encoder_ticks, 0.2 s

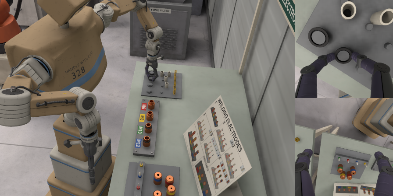R joints 131 51 -130 125 -70 16 38, 318 -342 275, 0 0 -100, -50 87 0, 126, tips 0 -74 146, 0 74 147. L joints 70 83 -121 99 -40 -9 -108, 196 533 26, 0 0 -100, 87 -50 0, 31, tips 0 23 145, 0 -24 146. Torso joints 656. Base. Camera 758 -942 1245, -27 70 -66, 92 39 4
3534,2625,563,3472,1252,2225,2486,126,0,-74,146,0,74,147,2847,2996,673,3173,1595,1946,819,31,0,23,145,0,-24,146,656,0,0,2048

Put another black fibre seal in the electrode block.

3534,2625,563,3473,1252,2225,2486,126,0,-74,146,0,74,147,2847,2997,673,3173,1595,1946,819,16,0,7,140,0,1,137,656,0,0,2048
